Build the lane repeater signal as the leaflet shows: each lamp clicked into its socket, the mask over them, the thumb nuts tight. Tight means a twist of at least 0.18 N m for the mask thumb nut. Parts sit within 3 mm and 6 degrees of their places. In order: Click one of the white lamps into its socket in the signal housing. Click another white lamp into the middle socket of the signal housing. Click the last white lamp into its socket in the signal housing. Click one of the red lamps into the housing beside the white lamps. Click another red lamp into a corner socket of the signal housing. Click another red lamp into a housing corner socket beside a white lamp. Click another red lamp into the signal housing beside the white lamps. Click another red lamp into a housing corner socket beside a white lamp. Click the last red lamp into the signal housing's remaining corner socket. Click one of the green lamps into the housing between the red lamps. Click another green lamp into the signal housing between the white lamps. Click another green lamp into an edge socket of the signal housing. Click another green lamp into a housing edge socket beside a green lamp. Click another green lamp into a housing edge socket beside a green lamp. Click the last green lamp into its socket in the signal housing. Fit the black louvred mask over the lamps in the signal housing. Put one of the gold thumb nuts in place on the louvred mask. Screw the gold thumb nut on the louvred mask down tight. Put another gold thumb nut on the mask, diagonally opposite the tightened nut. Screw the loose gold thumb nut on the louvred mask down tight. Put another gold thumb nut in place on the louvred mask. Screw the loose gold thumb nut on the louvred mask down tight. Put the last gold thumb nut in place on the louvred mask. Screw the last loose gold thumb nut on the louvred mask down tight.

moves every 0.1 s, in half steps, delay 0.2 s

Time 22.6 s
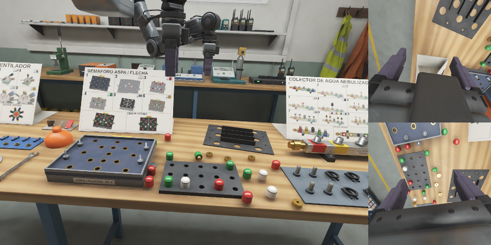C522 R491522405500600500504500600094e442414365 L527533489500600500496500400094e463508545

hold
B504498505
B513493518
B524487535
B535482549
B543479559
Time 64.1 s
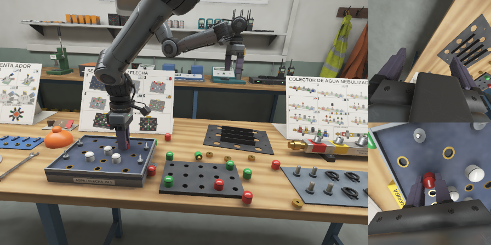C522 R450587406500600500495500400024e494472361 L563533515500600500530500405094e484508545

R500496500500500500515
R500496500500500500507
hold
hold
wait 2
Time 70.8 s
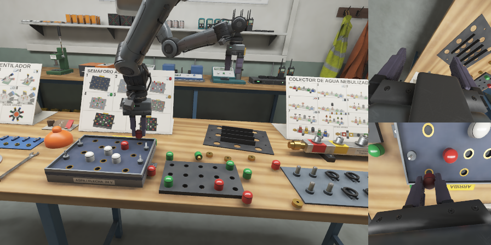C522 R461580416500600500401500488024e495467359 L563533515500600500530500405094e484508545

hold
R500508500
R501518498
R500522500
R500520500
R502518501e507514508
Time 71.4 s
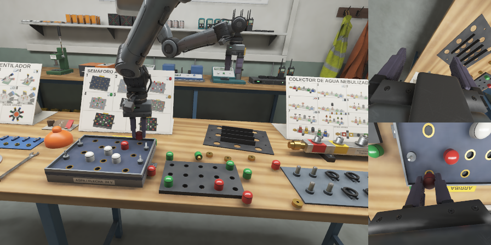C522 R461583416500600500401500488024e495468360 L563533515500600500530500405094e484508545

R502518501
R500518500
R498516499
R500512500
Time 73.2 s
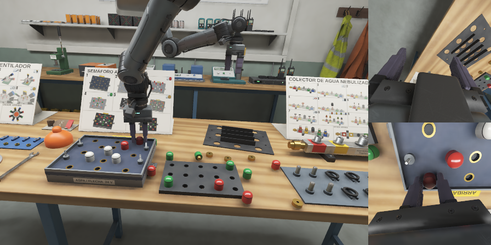C522 R461586416500600500401500488031e496469361 L563533515500600500530500405094e484508545

R545448464498500499510
R566464450500502500500
R576484443500504500500
R580494439500504500500
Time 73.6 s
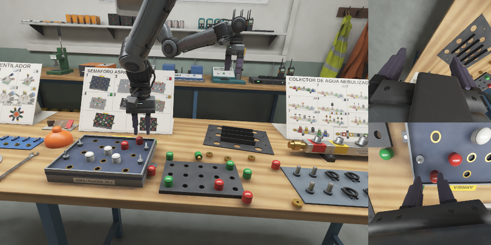C522 R468575411500600500401500488031e500453356 L563533515500600500530500405094e484508545

R577498439
R579500438500504500500
R580500439
R580500439500502500500
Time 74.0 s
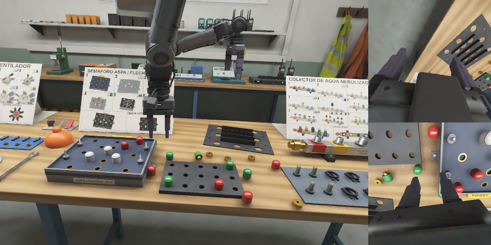C522 R485573397500600500400500490041e503439355 L563533515500600500530500405094e484508545

R579500440500504500500
R579500440
R580500439499502502500
R580502439500504500500
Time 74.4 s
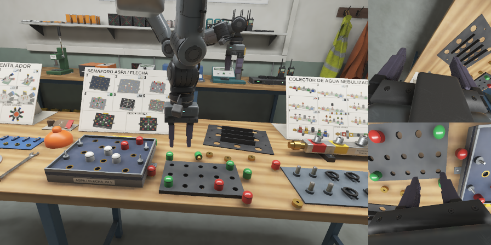C522 R503573384501600500400501493041e503432355 L563533515500600500530500405094e484508545

R577506439500504500500
R568514447
R555524460500502500500
R536536475
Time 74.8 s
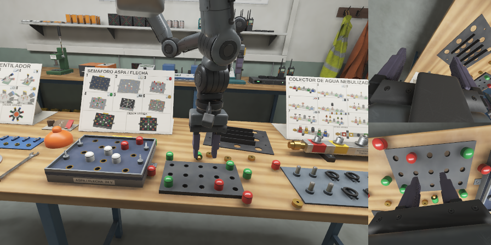C522 R520574370500600500400500495041e504433356 L563533515500600500530500405094e484508545

R517540485
R505526497
R500508500
hold
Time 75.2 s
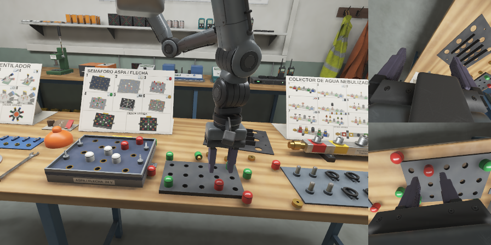C522 R527582365500600500400500496041e505441356 L563533515500600500530500405094e484508545

hold
R500510500
R502522501
R500536503
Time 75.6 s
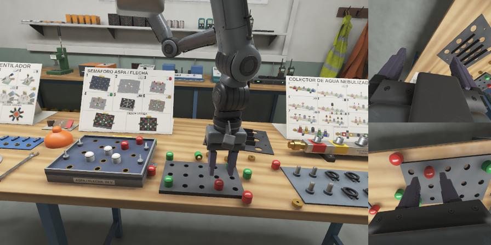C522 R527582365500600500400500496041e505441356 L563533515500600500530500405094e484508545

R500544500
R498540499
R500530500
R500516500
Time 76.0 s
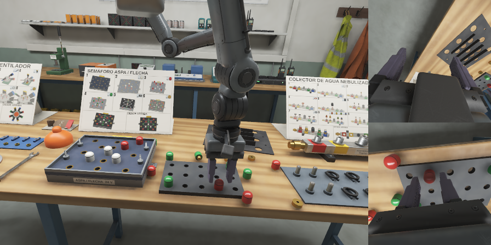C522 R527591365500600500400500496041e506449358 L563533515500600500530500405094e484508545

hold
R501500498
R501500498500500500460
hold
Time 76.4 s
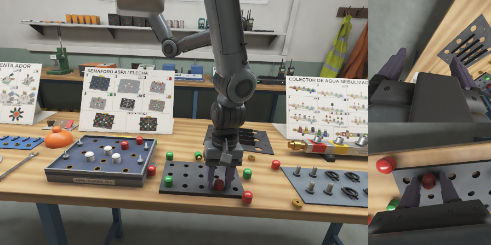C522 R527594365500600500400500496041e506451358 L563533515500600500530500405094e484508545

hold
hold
hold
hold
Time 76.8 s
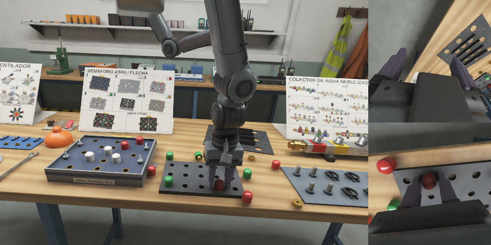C522 R527594365500600500400500496025e506451358 L563533515500600500530500405094e484508545

hold
hold
R500476500
R500450500
R492430501
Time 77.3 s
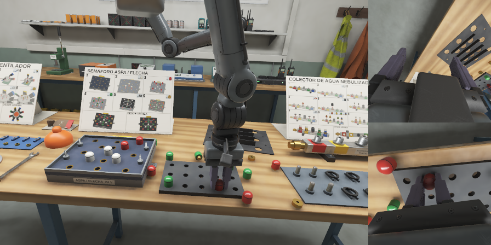C522 R527592365500600500400500496024e506450358 L563533515500600500530500405094e484508545

R476422504
R447436506500502500500
R418460509500504500500
R402482513
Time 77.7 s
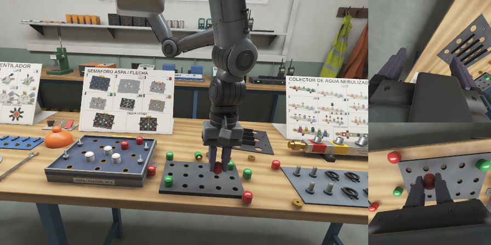C522 R522576366500600499400500497024e504434356 L563533515500600500530500405094e484508545

R399492514502504501500
R400498512500504500500
R400500512500504500500
R400500512500504500500
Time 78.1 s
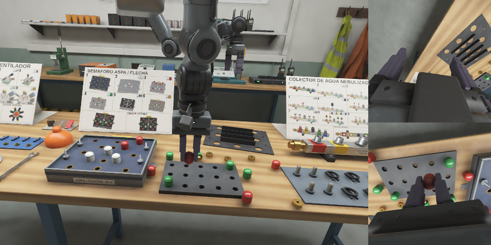C522 R497574369500600499400500500024e503429355 L563533515500600500530500405094e484508545

R400500512500504500500
R400502512
R403506512500504500500
R412510511
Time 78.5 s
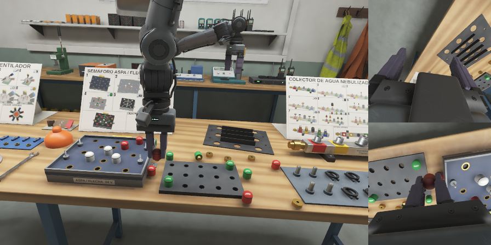C522 R478574372500600500400500502024e502434355 L563533515500600500530500405094e484508545

R424516511500502500500
R445526507500502500500
R468532505
R486522501
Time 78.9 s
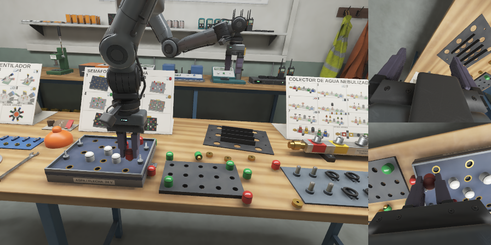C522 R461578374500600500400500505024e499445355 L563533515500600500530500405094e484508545

R497508500
hold
hold
hold
hold
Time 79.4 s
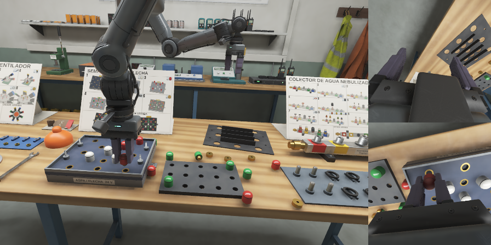C522 R459580374500600500400500505024e498448355 L563533515500600500530500405094e484508545

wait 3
R503510500
R503518500
R500522500
R500520500
